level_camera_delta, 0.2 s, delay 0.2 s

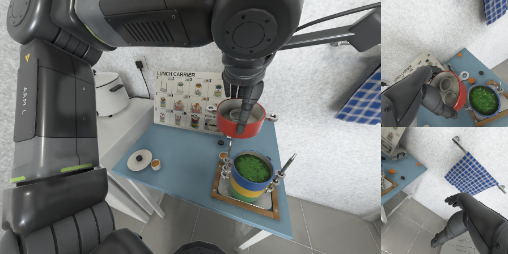R 465 181 -6, 0 100 0, 32 0 95, 96, tips 15 -12 123, 21 106 124, 4 106 125, -13 107 122, -28 104 102. L 109 192 252, 0 100 0, -34 0 -94, 96, tips 15 9 123, 22 -111 121, 4 -112 122, -13 -108 121, -28 -103 103. Base. Head 34 35. Camera 1283, -6 66 75, 100 8 0

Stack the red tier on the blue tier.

R500500499500500500500 L548519444500501499494t497472502i499518505m501513502r500508502l500498499 B500500500
